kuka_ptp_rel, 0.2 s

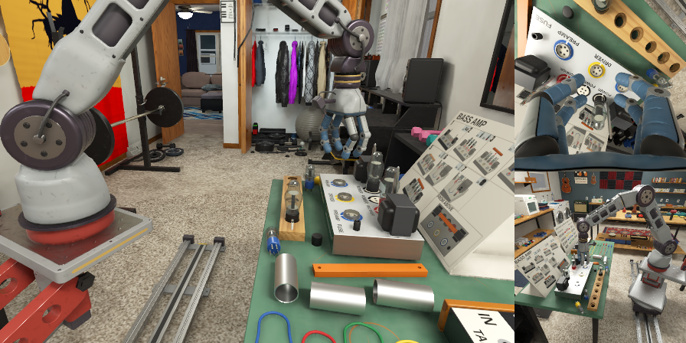R joints 47 33 87 0 57 -103, 715 -453 189, 3 -3 -100, 56 83 0, 43, tips 18 -29 146, 18 30 146, -18 30 146, -18 -30 147. Torso joints 385. Camera -29 -609 391, 83 44 -34, 47 -88 1

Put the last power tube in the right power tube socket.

PTP_REL {A1 0.23, A2 -2.53, A3 5.34, A4 -0.04, A5 -2.73, A6 -8.01}
GRIP(43.3)
